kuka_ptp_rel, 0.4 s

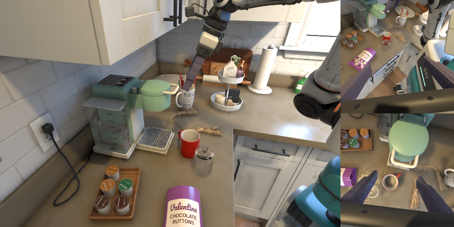R joints 156 -16 102 110 42 65 135, 301 -533 324, 26 -24 -93, -65 -76 1, 96. L joints 116 40 -60 87 -34 91 -3, 326 54 497, -19 -76 -62, -94 -2 33, 128. Torso joints 406. Camera 656 -41 574, -42 -73 -54, -87 50 0

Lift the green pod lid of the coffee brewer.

R: PTP_REL {A1 -0.49, A2 0.53, A3 -0.74, A4 2.90, A5 2.53, A6 -3.52, A7 -0.31}
